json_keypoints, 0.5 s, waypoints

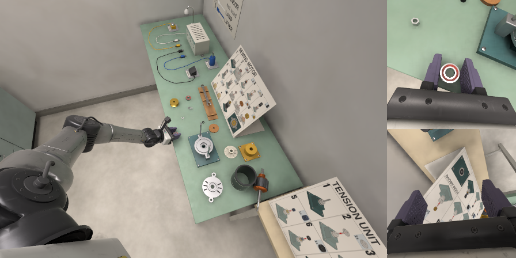R 326 -512 1108, 18 1 -98, -71 69 -13, 94. L 464 444 846, 80 -18 -57, -22 -98 0, 34. Base. Head 45 61. Camera 206 46 1732, 34 34 -88, 71 -71 0
{"right": {"points": [304.1, -512.6, 1226.3, 366.7, -550.9, 1115.6, 285.2, -472.5, 1101.0]}, "left": {"points": [368.0, 465.7, 913.9, 458.5, 418.0, 845.6, 470.2, 470.6, 845.6]}, "base": [0.0, 0.0, 0.000], "head": [0.787, 1.066]}

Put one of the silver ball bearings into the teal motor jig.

{"left": {"points": [368.2, 466.8, 969.1, 462.3, 435.8, 900.6, 466.7, 455.4, 900.6]}, "base": [0.1, 0.0, 0.000]}
